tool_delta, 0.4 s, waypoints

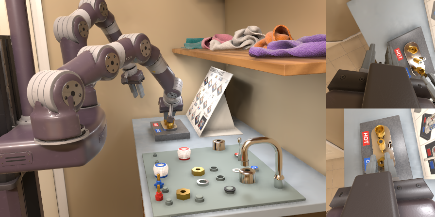R 6 327 1372, -10 66 75, 99 0 13, 19. L -131 254 1536, 20 91 37, 88 0 -47, 26. Base. Camera 423, -1 21 98, 100 6 0

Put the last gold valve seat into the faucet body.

R500501505499502500491 L500500500 B500500500
